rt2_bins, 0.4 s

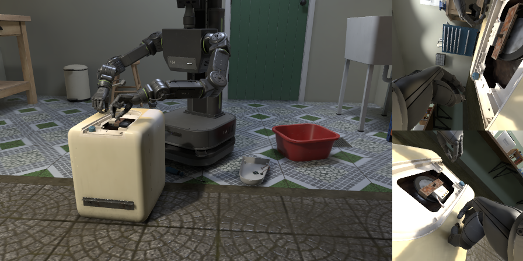R 635 -61 405, 5 2 -100, 90 43 5, 10, tips 15 23 90, 15 56 92, 5 36 62, -8 34 55, -18 33 50. L 740 141 450, 74 -2 -68, -35 85 -40, 2, tips 12 -32 105, 20 -47 105, 5 -47 105, -8 -34 55, -18 -33 50. Base. Camera 1527 1063 779, -78 -54 -31, -57 82 0

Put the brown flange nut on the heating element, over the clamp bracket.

0 130 126 126 128 128 126 222 128 128 128 128 128 128 128 128 128 128 128 128 128 128 128 128 128 128 128 128 128 246 128 128 128 128 128 128 128 128 128 128 128 128 128 128 128 128 128 128
